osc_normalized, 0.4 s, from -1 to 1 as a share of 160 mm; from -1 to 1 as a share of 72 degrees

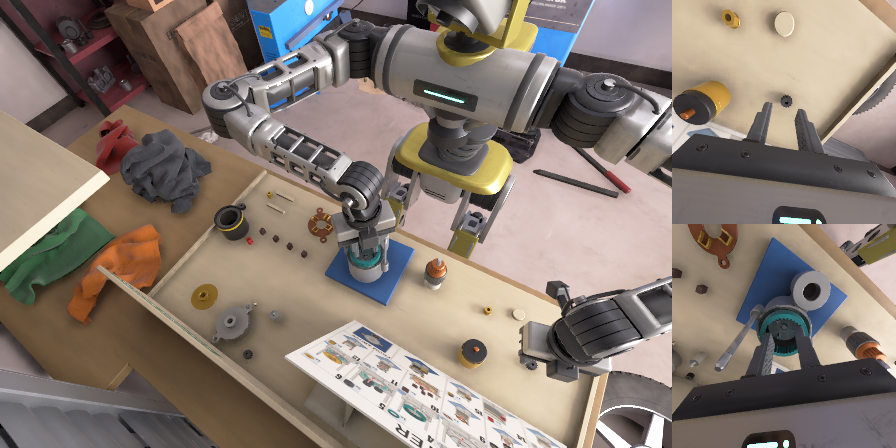R 346 -33 958, 0 0 -100, -75 66 0, 30. L 361 339 902, 0 0 -100, -28 96 0, 33. Base. Camera 628 167 1586, -40 -38 -83, -55 83 -11

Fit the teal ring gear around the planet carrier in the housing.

[0.000, 0.001, -0.026, 0.000, 0.000, 0.000, 0.39, 0.000, 0.000, 0.000, 0.000, 0.000, 0.000, 0.40, 0.000, 0.000, 0.000]
